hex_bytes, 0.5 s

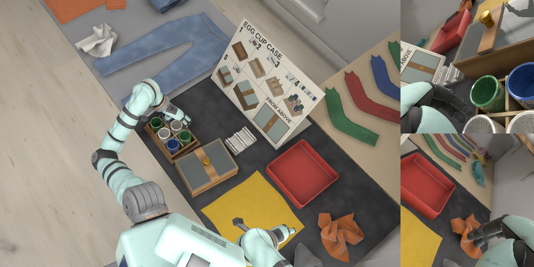R 208 1030 160, 0 100 0, 92 0 40, 81, tips 13 -10 103, 18 89 104, 3 90 105. L -92 1153 593, 0 100 0, -98 0 20, 54, tips 13 -6 105, 18 -72 105, 4 -72 105. Base. Camera 1228, 0 90 43, 100 0 0

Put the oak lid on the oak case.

8008008008008008000008008008008008008008008008007538A471E800800800547800800800800800800800800800800800800
